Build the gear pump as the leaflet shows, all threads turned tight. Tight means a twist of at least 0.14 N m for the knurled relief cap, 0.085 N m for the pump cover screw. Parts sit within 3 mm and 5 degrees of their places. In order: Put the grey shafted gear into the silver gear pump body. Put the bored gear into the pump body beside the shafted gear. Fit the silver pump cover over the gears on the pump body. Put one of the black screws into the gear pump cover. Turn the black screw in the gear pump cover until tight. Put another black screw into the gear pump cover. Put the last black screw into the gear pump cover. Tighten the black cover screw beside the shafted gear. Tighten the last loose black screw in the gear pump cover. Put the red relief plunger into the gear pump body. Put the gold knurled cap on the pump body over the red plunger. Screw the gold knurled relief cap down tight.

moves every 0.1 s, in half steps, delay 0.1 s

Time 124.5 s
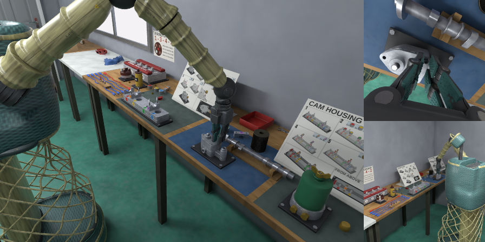C529 R543638456500600500572500430017e455498442

hold
hold
R498486501
R498470501500498500500
R498446501500490500500e481474481
R498430501500480500500
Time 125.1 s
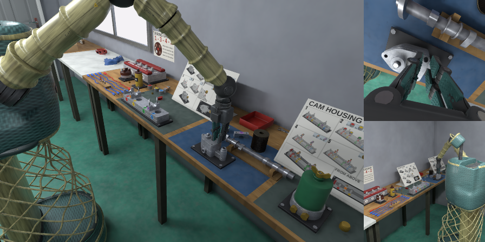C529 R542635456500600500572500431017e454496442

R500432500500468500500
R500444500500464500500
R500464500500472500500
R501478502500482500500
R501490502500490500500
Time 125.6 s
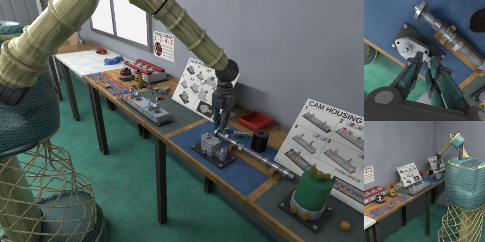C529 R542620456500600500587500451017e449489435

hold
R498500501
hold
hold
B498500504
B496500512
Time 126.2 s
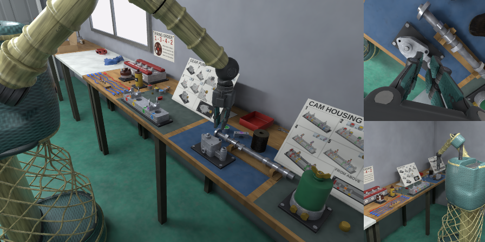C529 R542619456500600500589500455017e448488434

B493500521
R497496505 B489500529
R497498505 B486500537
B483499545
R499498503 B481499553
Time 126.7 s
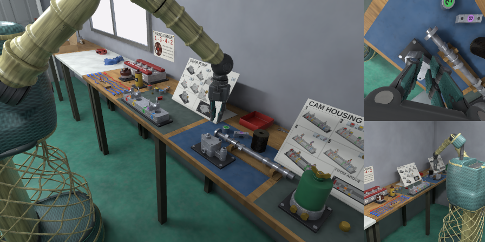C529 R540619474500600500593500463017e448488444

R499498504 B478499559
B476499564
B474498570
B473498574
R497498503 B471498576
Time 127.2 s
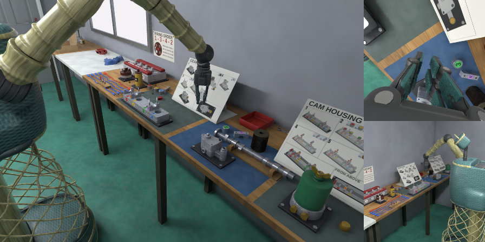C529 R525618521500600500599500485017e442489471

B470498579
R497498499 B469498582
B469498582
R499500503 B469497583
B470497582
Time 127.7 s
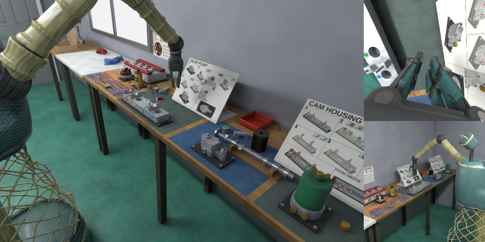C529 R489618574500600500599500515017e425488502

B471498578
B472498573
B472498572
R499498498 B474498568
B477498563
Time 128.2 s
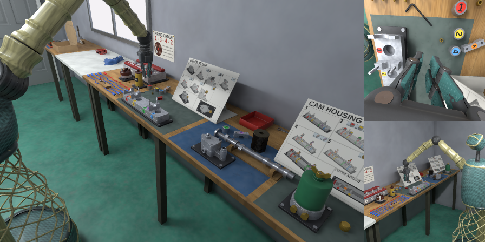C529 R441619614500600500590500543017e401489526

B479498556
R502502499 B481499549
R503500497 B484499541
B487499535
R500500500 B490499527
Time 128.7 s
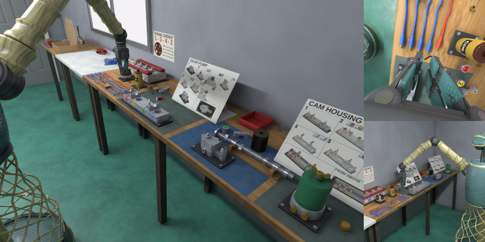C529 R402618632500600500579500561017e380488538

R500500500 B494499518
B497499510
R504500499
hold
hold
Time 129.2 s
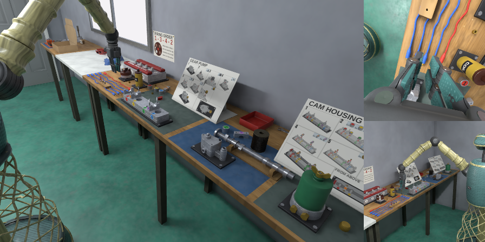C529 R390618635500600500576500565017e374488540

hold
hold
hold
hold
R492502507500490500500 B500500500
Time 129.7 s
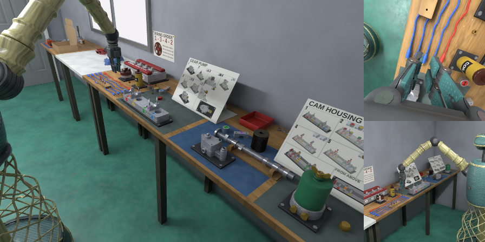C529 R390618635500600500576500566017e374488540

R480506517500476500500
R464514531500456500500
R449520544500438500500
R443526550500428500500e511546532
R440526553502426499500e511550534
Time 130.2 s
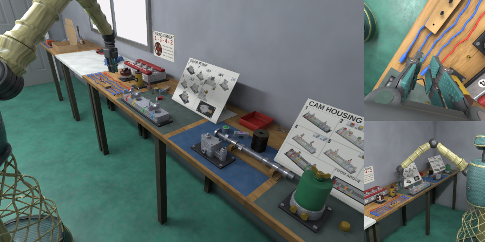C529 R382622643500600500546500589017e375493544

R447522549502432499500e506546532
R454520540502442499500e503540528
R457520535502446499500
R460522532500448500500
R466524530500454500500
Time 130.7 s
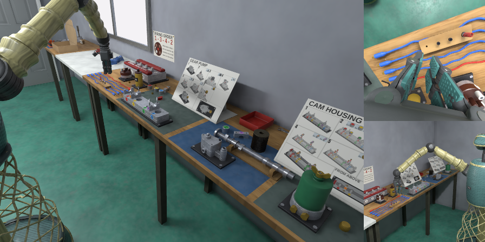C529 R369628655500600500488500599017e376505553

R471526526501460502500
R475526521503464501500
R482524516502466499500
R483526512500468500500e506530513
R486528509500470500500e508530512
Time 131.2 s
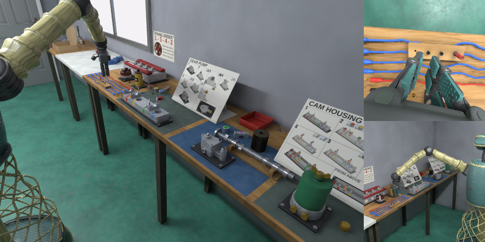C529 R362635661500600500453500589017e375515559

R492534507502474499500e508528510
R495538504502478499500
R496532501500486500500
R498522501
R499512498
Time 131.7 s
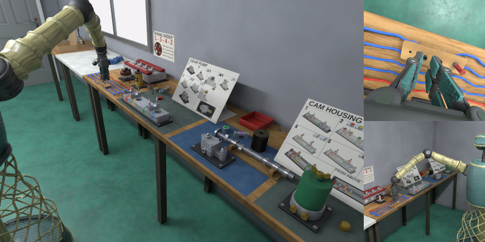C529 R360644663500600500437500578017e376522562

hold
hold
hold
R500508500
R502518499
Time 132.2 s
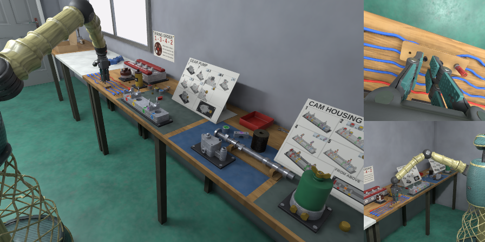C529 R361646663500600500437500578017e376523562

R502520499
R500514500
hold
hold
hold
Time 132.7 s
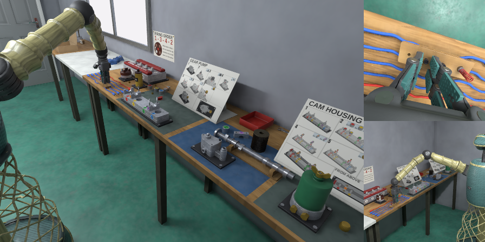C529 R361649663500600500437500578017e376525563

R498500501500500500483
hold
hold
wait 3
R499488498
R499472498500498500500
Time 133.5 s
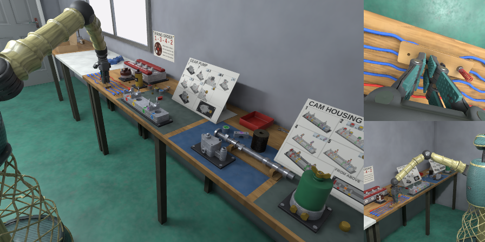C529 R361650663500600500437500578008e376526563

R500442500500488500500
R500416500500476500500e519462475
R499394498500460500500e526458470
R499388498500450500500e525458468
R497400499500452500500e518466473
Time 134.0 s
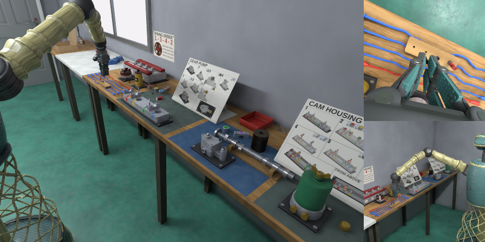C529 R361632663500600500425500566008e379517558

R498422501500462500500e515478480
R500450500499474498500
R500470500497484499500
R498486501
R498494501500498500500
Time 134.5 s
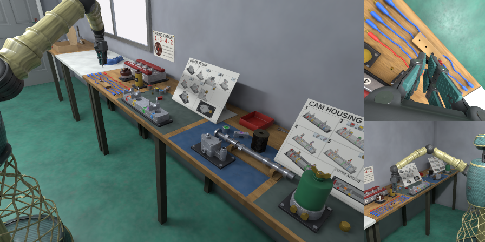C529 R361614663500600500408500539008e383511553

hold
hold
R499500498 B500500496
B500500485
B500500470
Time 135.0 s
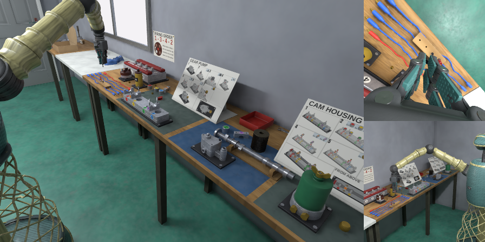C529 R362613663500600500408500538008e383511553

R505498496 B500500456
R507500496501502502500 B500500443
B500500435
R501498497 B500500430
B500500429
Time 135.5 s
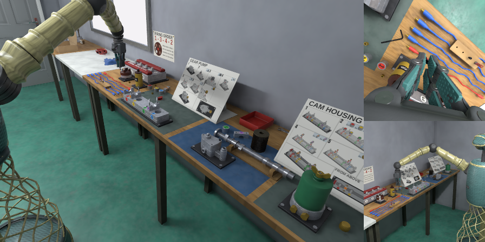C529 R402614644500600500416500554008e404511532

B500500432
B500500439
B500500449
B500500463
R495500504 B499500478
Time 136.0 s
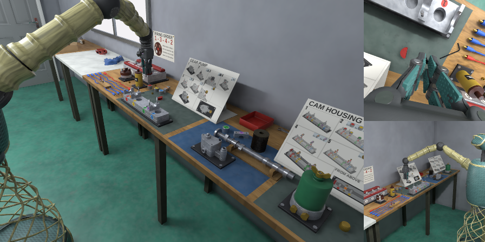C529 R450613609499600500431499573008e425511499

B500500490
R493498504 B502500490
B505500480
R502500499 B509500466
R505500496 B512499455
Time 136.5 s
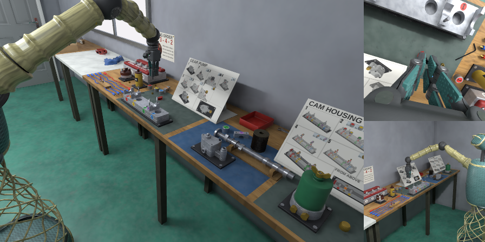C529 R461613598500600500437500577008e429511491

R505500496 B514499445
B516499438
R499498498 B518499432
R499500498 B519499427
B519499424
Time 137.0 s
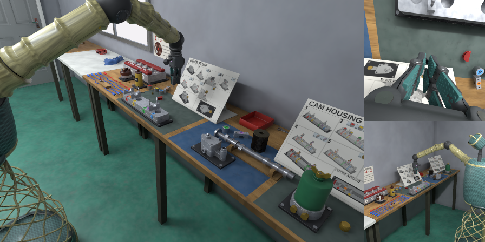C529 R498613561500600500455500589008e443511464

B519498425
B518499427
B517499434
B515499440
B513499448
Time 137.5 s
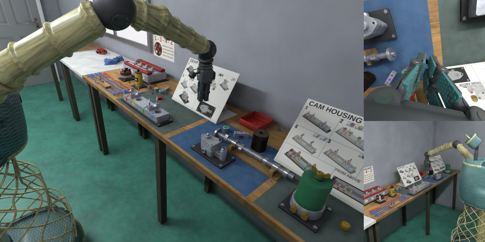C529 R531613505500600501481499598008e451511426

R497498503 B510499458
B507499470
R497498505 B504499483
R496498508
hold
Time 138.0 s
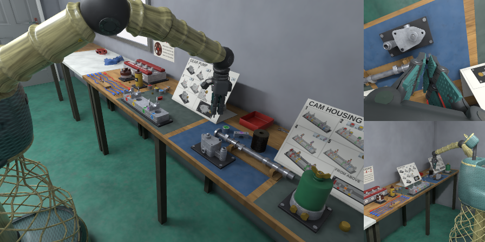C529 R541613474500600501494499600008e452511407

R499498503
hold
hold
hold
hold
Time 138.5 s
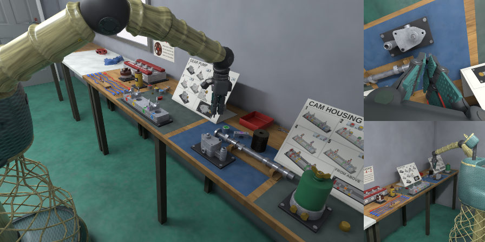C529 R541613475500600500495500600008e451511407

R497500499500490500500 B500500500
R498502494500476500500
R496504489500456500500
R495506485500436500500
R492508482500422500500e507518458
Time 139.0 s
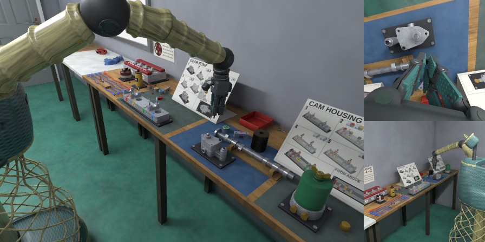C529 R540614473500600500476500597008e452512405

R493508479499416498500e510522453
R493508477499412498500e508522453
R493510477500410500500e507524456
R493510479500410500500e505524458
R493510479500410500500e506524460
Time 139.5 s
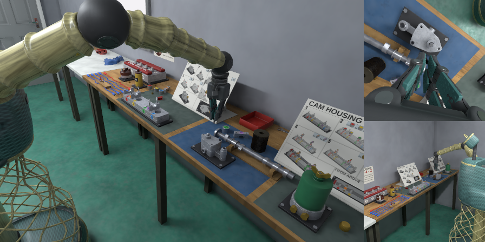C529 R539617468500600500414500551008e454517393

R491510480500410500500e504524461
R491508480499410498500e504524461
R493508479499410498500e502522461
R493510477500410500500e503522463
R493510479500410500500e501522466
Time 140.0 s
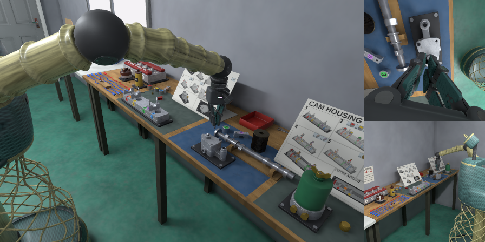C529 R537619462500600500405500470008e455524382

R493510479499410498500e501524466
R491510480499410498500e500522466
R491510480500410500500e500524468
R493510479498410501500e498522469
R491512480498412501500e499522471
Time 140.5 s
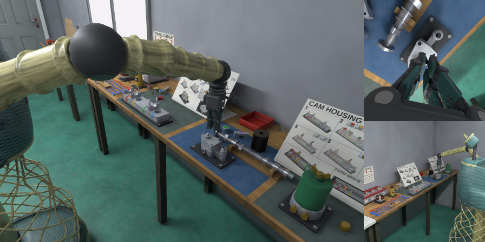C529 R535622456500600500460500409008e455530373

R492510482500414500500e499522471
R494510483500418500500e498522473
R495510485499430498500e499520477
R496512487499442498500
R494510487500456500500
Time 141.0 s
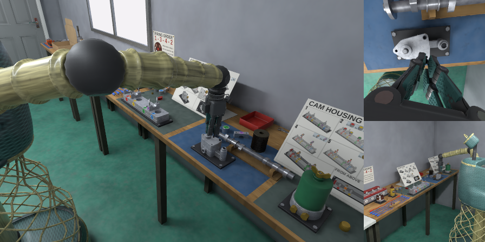C529 R533626451500600500535500406008e455536366

R494510489500472500500
R496514495500486500500
R499516498500494500500
R500510500
hold
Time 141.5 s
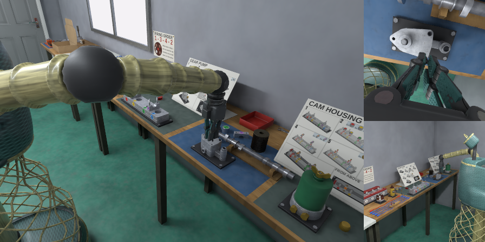C529 R533630448500600500556500417008e454538363

hold
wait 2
R499498503
hold
R499498503
hold
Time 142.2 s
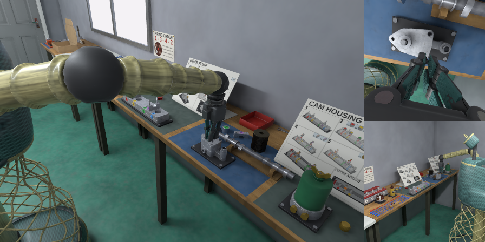C529 R533630448500600500556500417008e455538363

hold
R497506503
R495512504
R496514501
R498510501
R498508501
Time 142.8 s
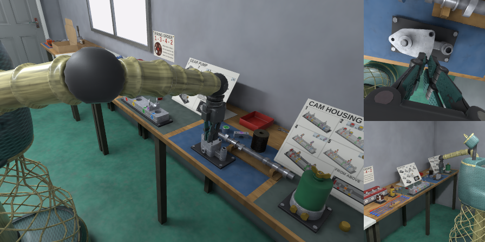C529 R532632449500600500556500417008e455539364

R498506501
R499504503
R499504503
hold
hold
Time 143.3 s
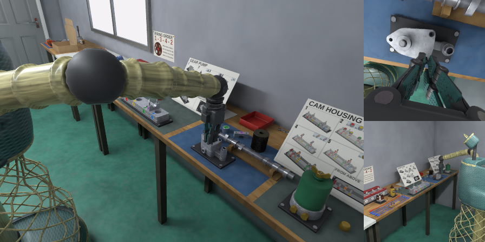C529 R532634449500600500556500417008e455539364

hold
R498500501
R498504501
R498510501
R498512501
hold
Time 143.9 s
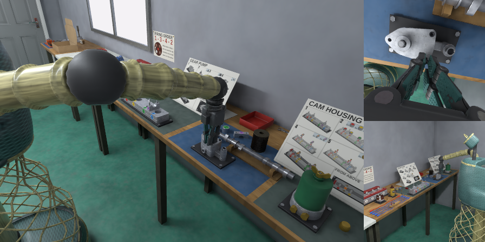C529 R532636449500600500556500417008e455540364

hold
hold
R499502503
R499506503500504500500
R497506503500524500500e503506501
R496502506500550500500
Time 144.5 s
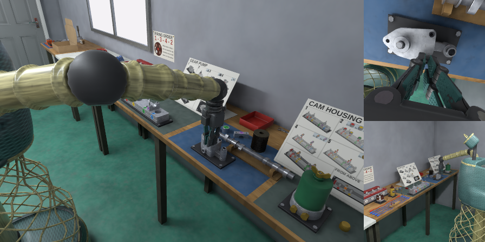C529 R532637449500600500553500415008e456540365

R496502508501578502500e499462528
R496504512501596502500e495434550
R497504511501604502500e495440550
R499504511501606502500e496460539
R501504510501608502500e499472534
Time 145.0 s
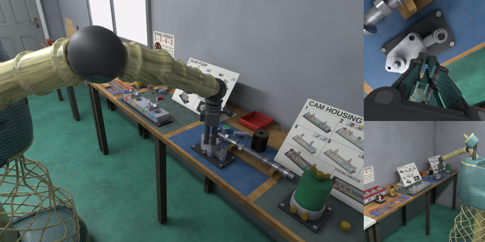C529 R532637450500600500476500403008e455530372

R503504510501608502500e499476534
R503504510501610502500e499476536
R505504509501612502500e499478536
R506504506501614502500
R506504504501614502500
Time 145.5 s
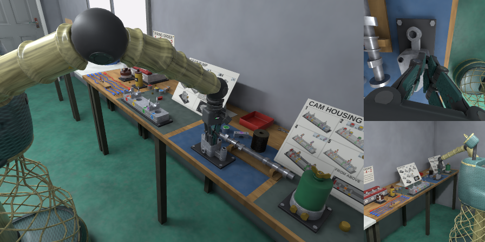C529 R534637452500600500404500471008e454522382

R507504502500614500500
R506506500500616500500e495476542
R506506498501618502500
R503506497501620502500
R503506495500620500500
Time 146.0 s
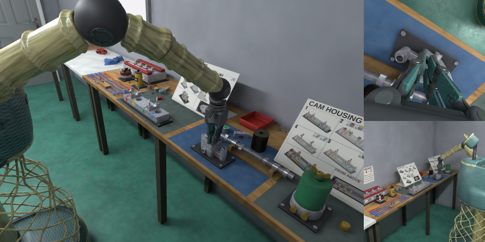C529 R536637452500600501429499571008e453515393

R500506494500618500500e490474554
R498506492501618502500
R496508493501620502500
R492508494499620503500e486478566
R490508495499620503500e486480566
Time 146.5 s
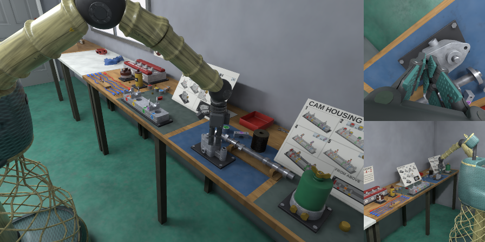C529 R537637449501600501533499595008e449507408

R488508496499620503500e485484570
R487508498499618503500e483486575
R485508499499620503500e483492577
R484510501499620503500e482496580
R484510503499620503500e483500582
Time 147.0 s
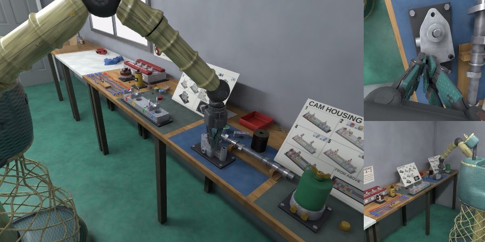C529 R535637447501600500599499512008e445502425

R485510505499618504500
R485510507499614504500
R488510508499596503500
R490510508499572503500
R491510505499538503500
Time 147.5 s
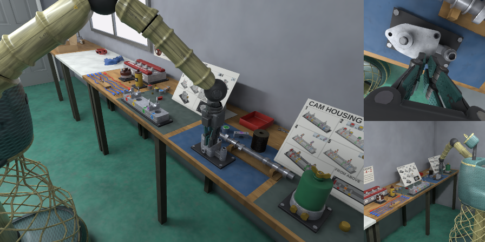C529 R533636448501600500564499423008e440502445

hold
hold
R494504502
R494500502
R492500502
R493502504
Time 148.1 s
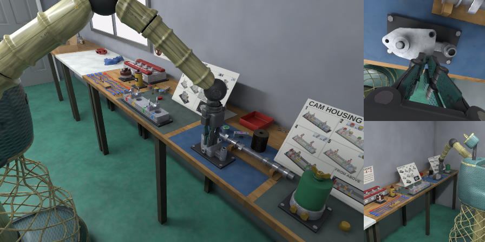C529 R533636449501600499555499416008e438503449

R492502502
hold
R492502501
hold
R494502500
hold
R496502501
hold
R495502504
hold
R493502504
hold
R492502502
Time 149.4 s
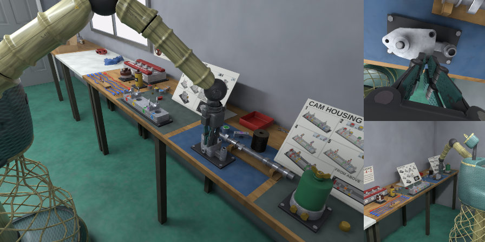C529 R533636449501600499555499416008e438503450

R494504502
R494506502
R494508502
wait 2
R494504502
R494500502
R493500504
R491502505
R490502503
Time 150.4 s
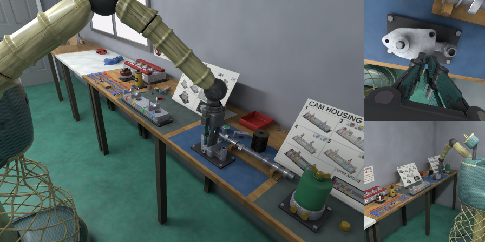C529 R533636449501600499555499416008e438503450

R490502501
R492502501
R491502499
R494502500
R496502499
R496502501
R497502503
hold
R496502506
R493502504
hold
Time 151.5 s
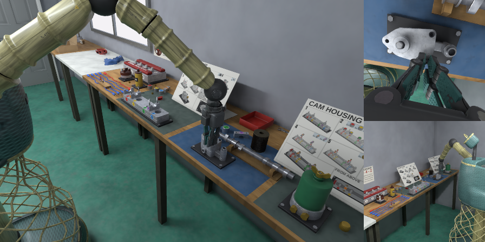C529 R533636449501600499555499416008e438503450

R492502502
R494504502
R494506502
R494508502
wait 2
R494504502
R492500502
R493500504
R491502505
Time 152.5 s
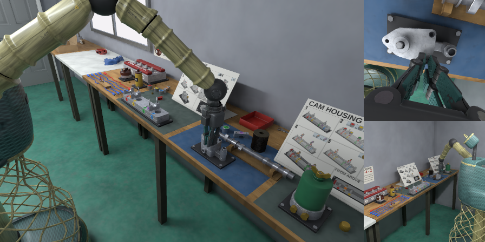C529 R533636449501600499555499416008e438503450

R490502503
R490502501
R489502499
R491502499
R493502498
R496502499
R498502501
R497502503e506502492
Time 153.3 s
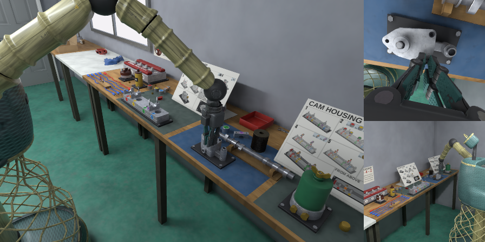C529 R533636449501600500555499417008e438503450

R497502505501500502500e504502492
R496502506
R494502506
R491502505
R492502502
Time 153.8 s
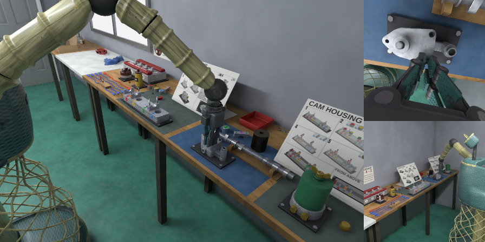C529 R533636449500600499555499416008e439503449

R494504500
R494506502
R494508502
hold
hold
R494504502501498502510
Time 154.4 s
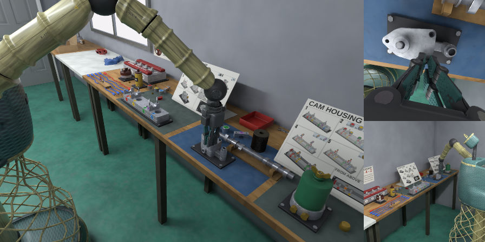C529 R533636449501600500555499416008e439503449

R494500502501498502506
hold
hold
hold
hold
hold
